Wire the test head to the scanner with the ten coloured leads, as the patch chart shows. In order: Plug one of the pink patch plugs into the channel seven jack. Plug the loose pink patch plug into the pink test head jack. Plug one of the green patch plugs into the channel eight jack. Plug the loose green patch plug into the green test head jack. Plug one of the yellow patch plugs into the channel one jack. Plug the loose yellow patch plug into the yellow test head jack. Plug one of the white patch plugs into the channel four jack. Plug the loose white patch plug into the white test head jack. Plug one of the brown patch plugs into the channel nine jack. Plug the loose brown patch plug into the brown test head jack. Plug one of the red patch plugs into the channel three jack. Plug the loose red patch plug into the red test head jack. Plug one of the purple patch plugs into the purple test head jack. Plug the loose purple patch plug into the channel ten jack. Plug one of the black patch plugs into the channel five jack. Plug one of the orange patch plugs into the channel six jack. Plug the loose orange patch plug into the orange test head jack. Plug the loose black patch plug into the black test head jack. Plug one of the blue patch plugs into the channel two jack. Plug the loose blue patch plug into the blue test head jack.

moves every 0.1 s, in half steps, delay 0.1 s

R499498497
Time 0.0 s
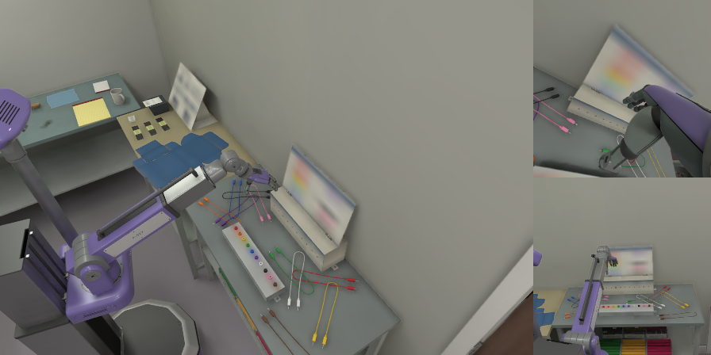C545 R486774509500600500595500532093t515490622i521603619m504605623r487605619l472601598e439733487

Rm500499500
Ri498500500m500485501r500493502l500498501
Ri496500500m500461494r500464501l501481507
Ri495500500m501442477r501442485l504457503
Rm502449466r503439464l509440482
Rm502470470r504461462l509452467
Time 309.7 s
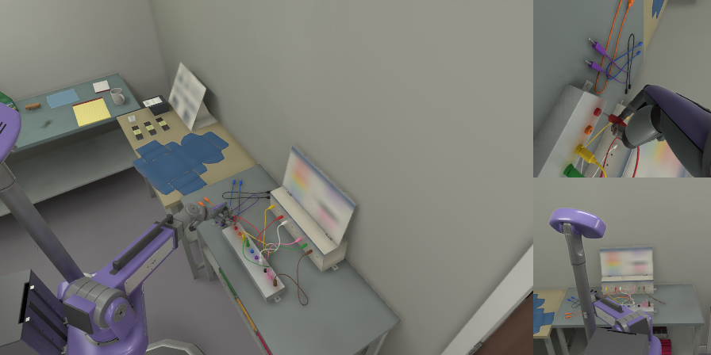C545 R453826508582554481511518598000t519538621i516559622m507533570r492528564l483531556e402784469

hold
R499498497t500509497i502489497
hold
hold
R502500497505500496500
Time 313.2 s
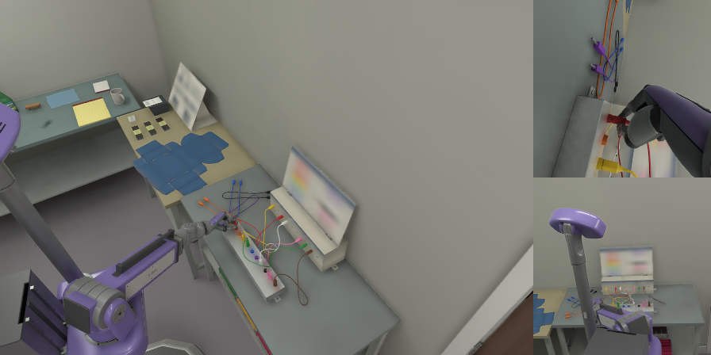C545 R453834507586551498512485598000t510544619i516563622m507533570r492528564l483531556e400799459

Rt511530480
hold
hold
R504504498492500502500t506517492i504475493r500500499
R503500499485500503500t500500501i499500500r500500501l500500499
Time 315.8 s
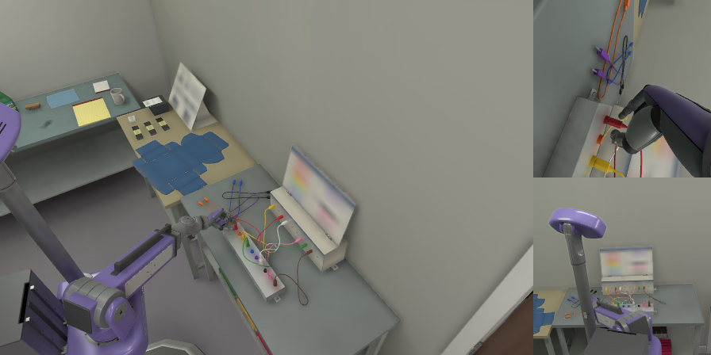C545 R450832507585552490512499599008t515529622i515567623m506536586r491531578l482532570e398793463

R465494501513500498500
R473496498515502497500
R481498501517500498500
R488500500517500498500
R496500500512500500500
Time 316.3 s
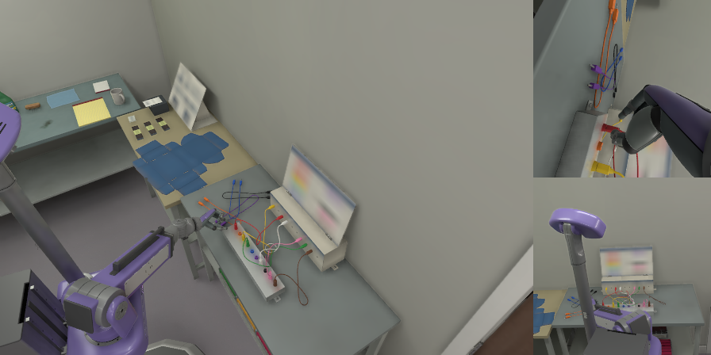C545 R443831508586551496512487598008t515529622i515567623m506536586r491531578l482532570e391795460

hold
hold
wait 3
B500504500
B499510500
B498518500
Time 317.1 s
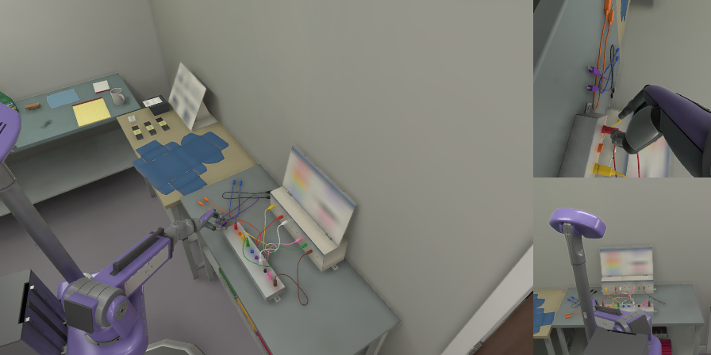C545 R442831509586551498512484598008t515529622i515567623m506536586r491531578l482532570e391796460

B496526500
R500500500 B495534500
B495540500
B495547500
B494551500
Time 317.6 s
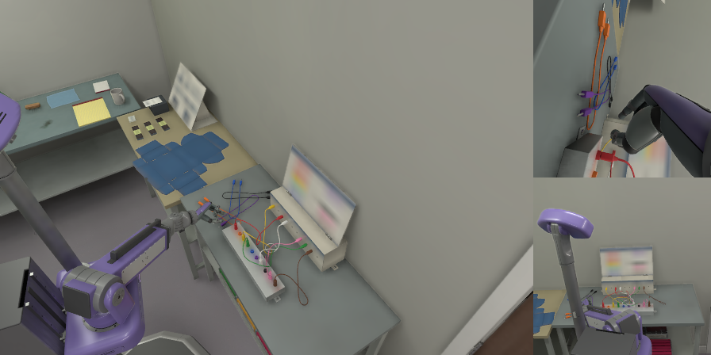C545 R436831522586551498512484598008t515529622i515567623m506536586r491531578l482532570e384796473

B493556499
B492561499
B492565500
B492566500
B492568500
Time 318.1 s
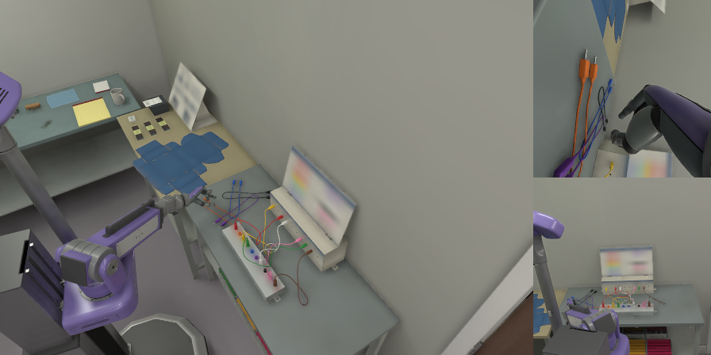C545 R423831548586551498512484598008t515529622i515567623m506536586r491531578l482532570e372796500

B492567500
B491568500
B492566499
B492563499
B493560500
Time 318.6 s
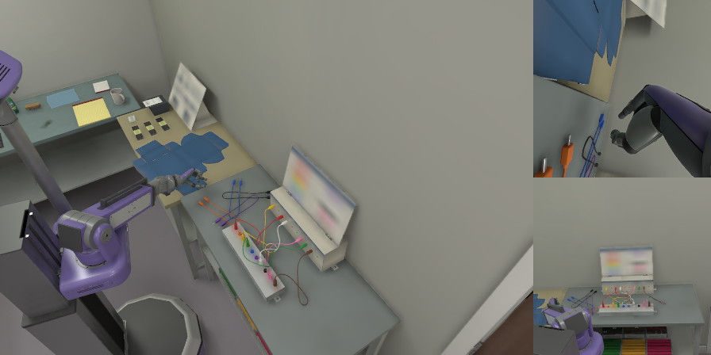C545 R408831580586551498512484598008t515529622i515567623m506536586r491531578l482532570e356796531

B493556500
B494552500
B494545500
B495539500
B496533500
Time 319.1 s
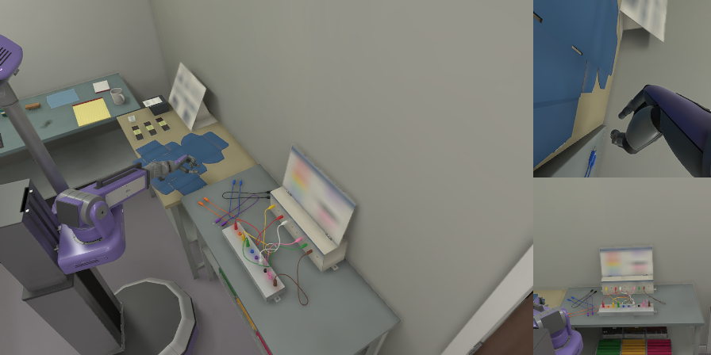C545 R396831606586551498512484598008t515529622i515567623m506536586r491531578l482532570e344796557

B497526500
B498518500
B498510500
hold
hold
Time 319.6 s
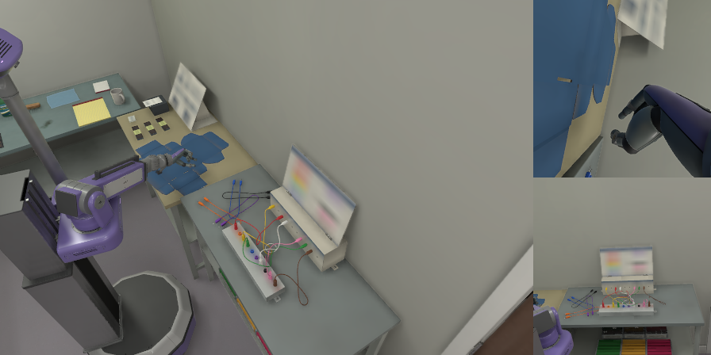C545 R391831616586551498512484598008t515529622i515567623m506536586r491531578l482532570e339796567

hold
hold
hold
hold
hold
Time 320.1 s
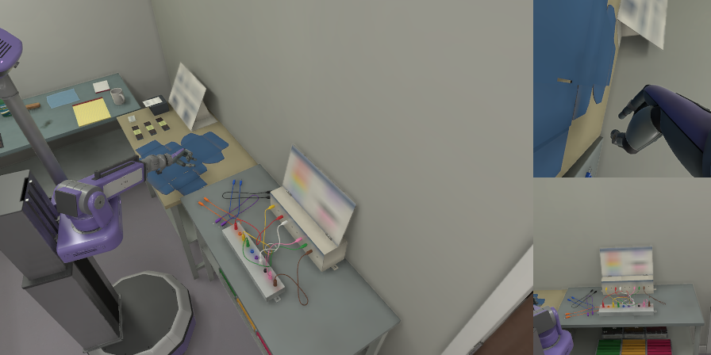C545 R390831616586551498512484598008t515529622i515567623m506536586r491531578l482532570e339796568

R508498491498502499500
R517500482494506499500
R530500464488514497500
R542500448480520495500
R549500431469526498500
R553500420458532501500
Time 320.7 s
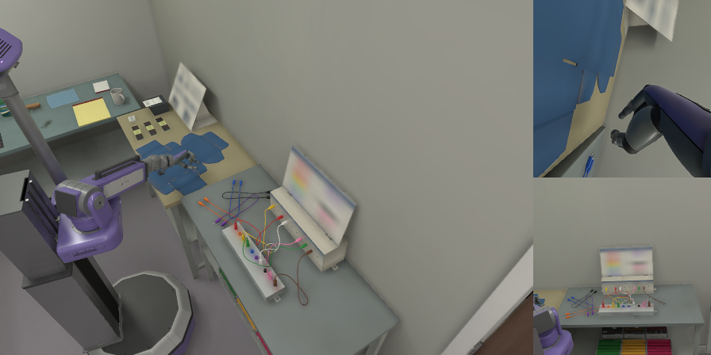C545 R395831611586550489518489598008t515529622i515567623m506536586r491531578l482532570e341795567

R553500417449534508500
R552500419444532516500
R551500423442528529500
R550498430444524537500
R548498433447520548500
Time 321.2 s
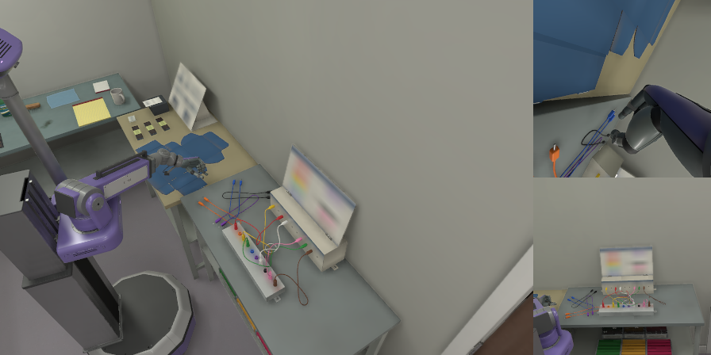C545 R409831589573542446542534584008t515529622i515567623m506536586r491531578l482532570e352789571

R547498435452514555500
R548498438459508562500
R549496436468500567500
R547494435483490569500
R546494429499482566500
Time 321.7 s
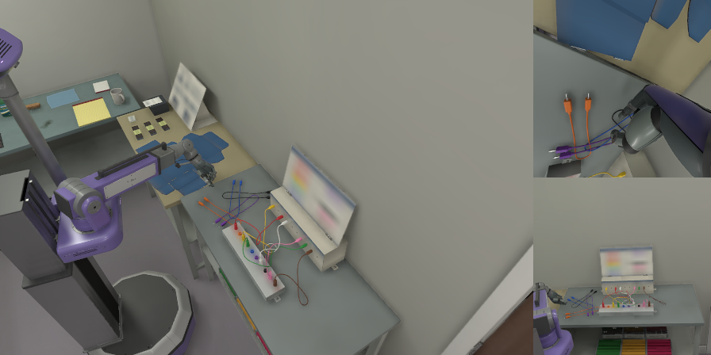C545 R420831572546545424520579558008t515529622i515567623m506536586r491531578l482532570e379780575

R546494425513474561500
R549492424522470554500
R549492424526470550500
R549494424529472549500
R552496419532474549500
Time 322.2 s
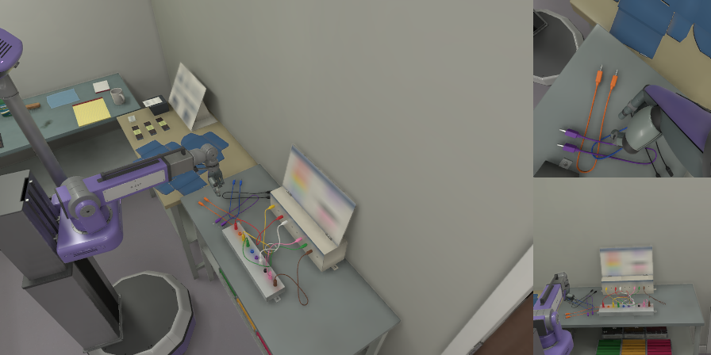C545 R431831554532572439466569564008t515529622i515567623m506536586r491531578l482532570e407772554

R553496417534474550500
R551502416533476551500
R548512417529480554500
R533526431519484550500
R515532453508486546500
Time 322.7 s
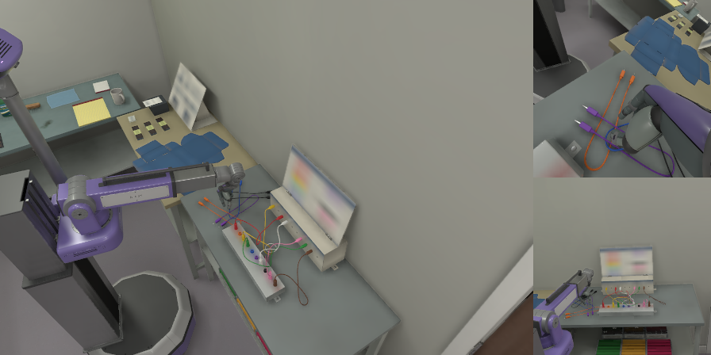C545 R442832535504594467430526567008t515529622i515567623m506536586r491531578l482532570e438775527

R502532476502490533500
R498524487498494520500
hold
R497502498
hold
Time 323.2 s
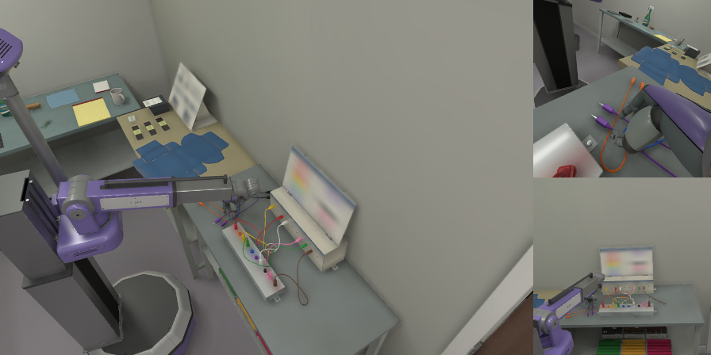C545 R443839528483594471421505562008t515529622i515567623m506536586r491531578l482532570e452787522

hold
hold
R496500495
R492504491
R487510483
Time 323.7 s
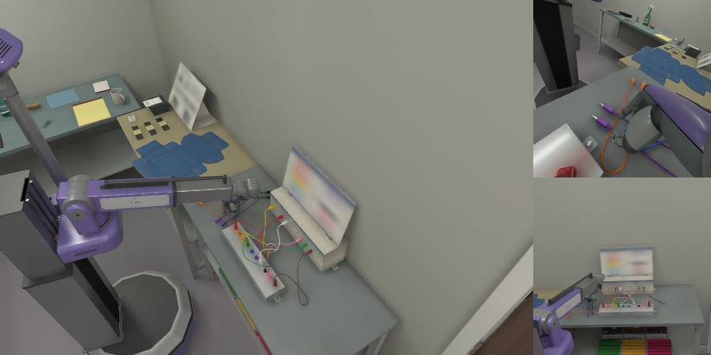C545 R443839528483594470421505562008t515529622i515567623m506536586r491531578l482532570e452787522

R483516478501502498500
R481522477
R483524481501500498500
R491520488
R495514493
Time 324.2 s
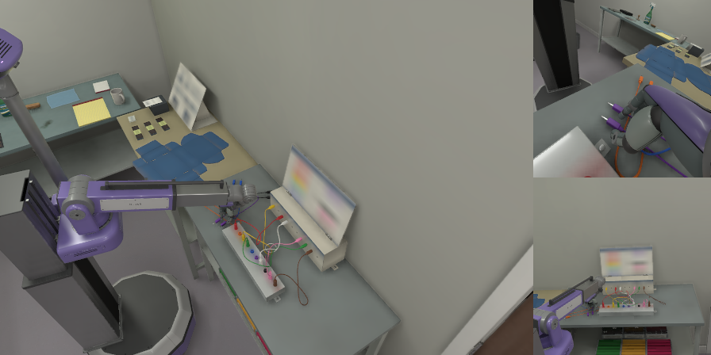C545 R439844524483594471422505562008t515529622i515567623m506536586r491531578l482532570e448790518

hold
hold
hold
R500502500t500503500i500496500
R500504500t500505500i500495499
R498506499i500495499
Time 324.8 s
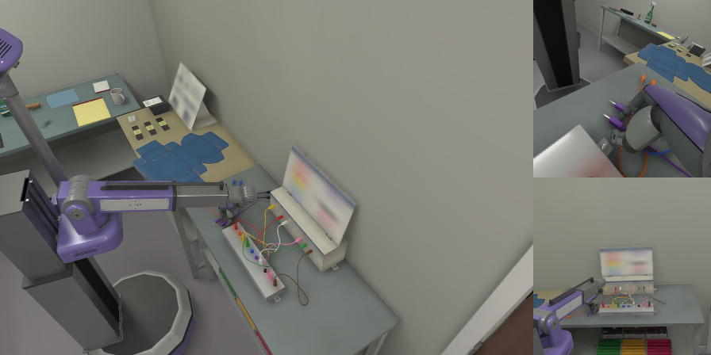C545 R439846523484594471422506562007t515529622i515566623m506536586r491531578l482532570e447792518

R498504499t500505500
Rt500504500i500502500
Rt500505500
Rt500505500
Rt500506500i500503501
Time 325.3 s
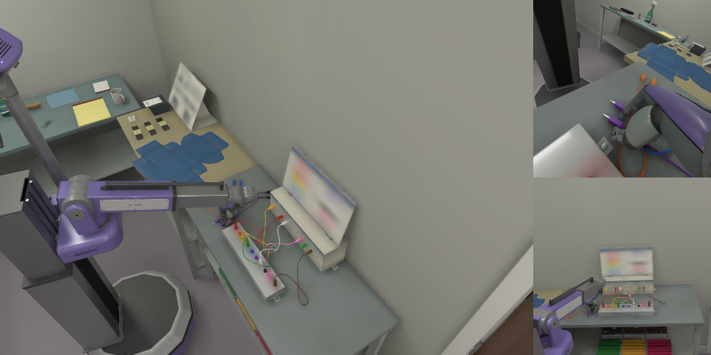C545 R439847524484594471422506562001t515534622i516564622m506536586r491531578l482532570e448793518

Rt500506500
Rt499507499i499506501
Rt499507499
Rt499504499i500499500
Rt500509496i501489498m500499499r500499498l501500499
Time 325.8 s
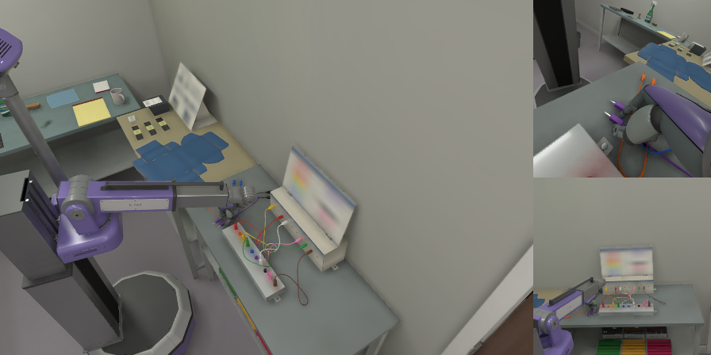C545 R439847524484594471422506562000t516539623i515569623m506537587r491531578l482532570e447792518

Rt501519491i503478495m500498496r500499496l501499497
Rt503526485i505471490l502499496
R499502497t503525487i505473491m500498496r500499496l502499496
Rt502524487m500498496r500499496l502500496
Rm500498496r500499496l501499496
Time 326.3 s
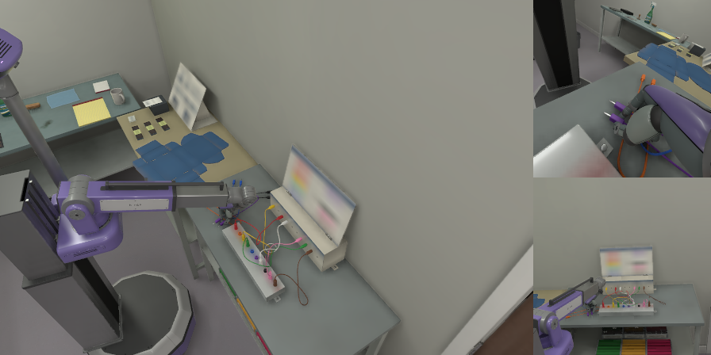C545 R439847524484594471422505562000t517543621i515564622m506536584r492530575l483531565e447793518

R499500497m501498496r500499496l501499496
R499494497m501499496r500499496l500499496
R499486497m501499496r500499496
R499476497t502520490i504477493m500499496r500499496l500500498
R494464494t500512494i502486496m500499496r500499496l501501498
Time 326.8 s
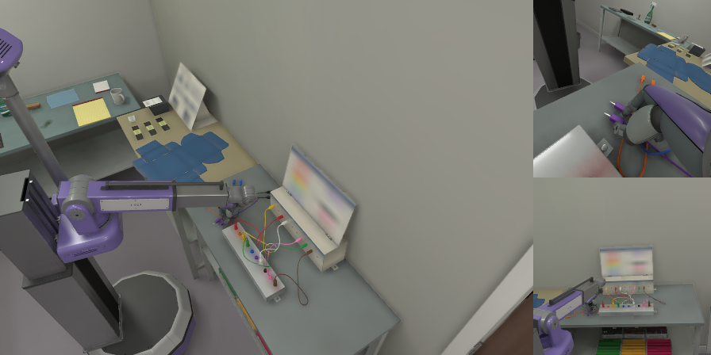C545 R439845523484594471422506562000t516543621i515564622m507535581r492529569l483530559e447792518

R488456489t500509496i502489498m500499496r500500496
R480448479501502498500m500499496l500501499
R473444471501504494500m500499496r500500497
R464438463502506489500t501511496m500499496r500500497
R457436459503506488500t502513495i501489497m500499496
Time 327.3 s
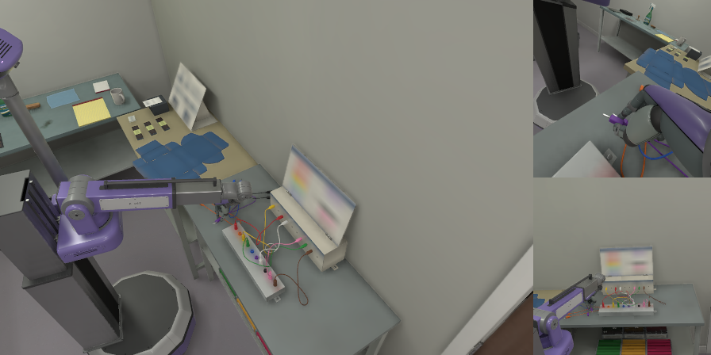C545 R435833519486595472423508563000t515541621i516563622m507534575r492528565l483531557e443782514

R458432457504508486500t503516493i502486496m500499496r500501498
R461428459502508485500t503518491i502483495
R469422466501508482500t503520490i503479494m500499497
R478418471503506479500t504521489i504476493
R487416479504504477500t504523488i505473491
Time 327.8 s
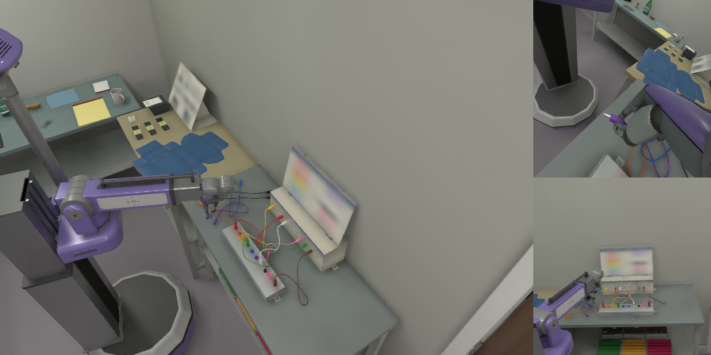C545 R426815510498597475429517569000t516543621i516564622m507533571r492529564l483531557e426764503

R496414484502504476500
R502414489501504478500t504524487
R507412492502502476500i505475491
R514414496502502476500
R517416498502500476500
